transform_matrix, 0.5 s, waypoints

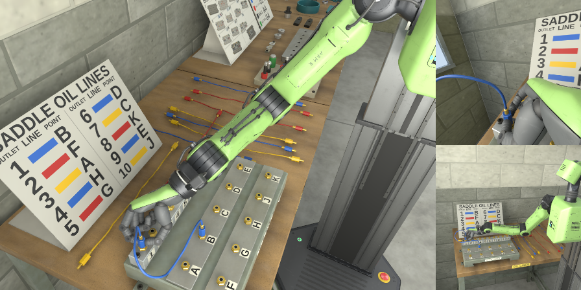R 614 -427 95, 63 19 -75, 32 -95 4, 2, tips 20 34 106, 19 58 109, 7 45 63, -10 43 56. Base. Camera 883 -118 706, -67 -35 -65, -48 88 3
matrix: 0.701 0.324 0.635 0.614 0.268 -0.945 0.187 -0.427 0.661 0.039 -0.750 0.095; gripper: 0.002; thumb: 0.020 0.034 0.106; index: 0.019 0.058 0.109; middle: 0.007 0.045 0.063; ring: -0.010 0.043 0.056
base: 0.000 0.000 0.000

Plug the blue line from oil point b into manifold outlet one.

matrix: 0.703 0.323 0.634 0.615 0.265 -0.946 0.188 -0.427 0.660 0.036 -0.750 0.093; gripper: 0.010; thumb: 0.020 0.027 0.106; index: 0.018 0.066 0.109; middle: 0.007 0.044 0.064; ring: -0.010 0.043 0.057
